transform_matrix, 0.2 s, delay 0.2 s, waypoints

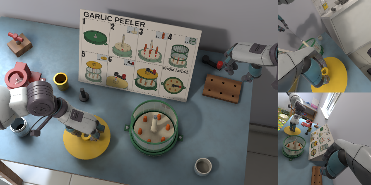R 646 -472 301, 0 1 -100, 51 86 0, 25, tips 21 36 153, 30 81 155, 6 81 154. L 453 -9 69, 1 -1 -100, -1 100 -1, 27, tips 22 -33 153, 30 -82 154, 6 -78 154. Camera 33 -260 1387, 42 7 -91, 16 -99 0
right matrix: -0.862 0.506 -0.004 0.646 0.506 0.862 0.008 -0.472 0.007 0.005 -1.000 0.301; gripper: 0.025; thumb: 0.021 0.036 0.153; index: 0.030 0.081 0.155; middle: 0.006 0.081 0.154
left matrix: -1.000 -0.007 0.005 0.453 -0.007 1.000 -0.010 -0.009 -0.005 -0.010 -1.000 0.069; gripper: 0.027; thumb: 0.022 -0.033 0.153; index: 0.030 -0.082 0.154; middle: 0.006 -0.078 0.154

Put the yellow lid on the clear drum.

right matrix: -0.868 0.496 -0.004 0.646 0.496 0.868 0.007 -0.472 0.007 0.004 -1.000 0.300; thumb: 0.022 0.036 0.153; index: 0.030 0.081 0.154; middle: 0.006 0.082 0.155
left matrix: -1.000 -0.016 0.001 0.458 -0.016 1.000 -0.012 -0.024 0.000 -0.012 -1.000 0.176; gripper: 0.012; thumb: 0.023 -0.049 0.149; index: 0.029 -0.071 0.151; middle: 0.006 -0.072 0.152
